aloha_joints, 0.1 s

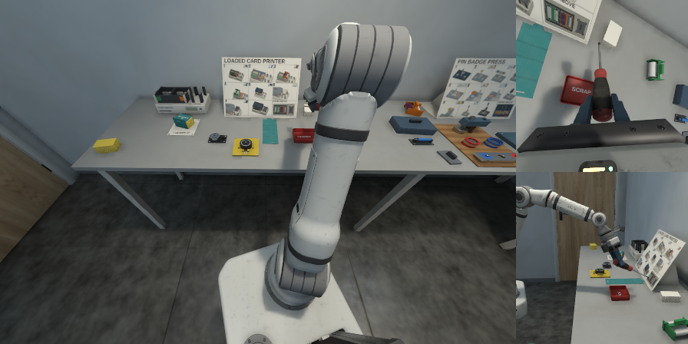R joints 29 19 92 -12 42 154, 594 -330 176, 32 -34 -88, 1 -93 36, 33. Torso joints 339. Base. Camera -3 127 567, 62 -19 -76, -30 -95 0
[0.503, 0.340, 1.608, -0.217, 0.735, 2.696, 0.30, 0.339, 0.000, 0.000, 0.000]

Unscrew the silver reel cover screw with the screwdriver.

[0.369, 0.309, 1.547, -0.348, 0.989, 2.602, 0.00, 0.339, 0.000, 0.000, 0.000]
